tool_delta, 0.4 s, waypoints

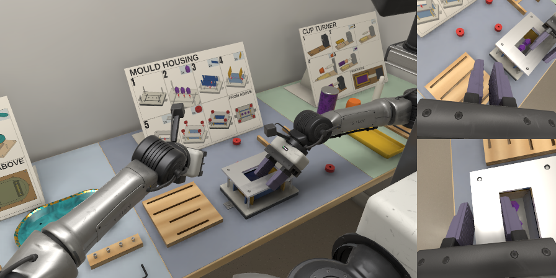R 142 602 658, -66 64 -39, -51 0 86, 39. L -41 499 615, 30 58 76, 93 0 -37, 12. Base. Camera 693, -1 59 81, 100 1 0

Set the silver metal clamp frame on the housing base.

R497501501500500500490 L500500500 B500500500
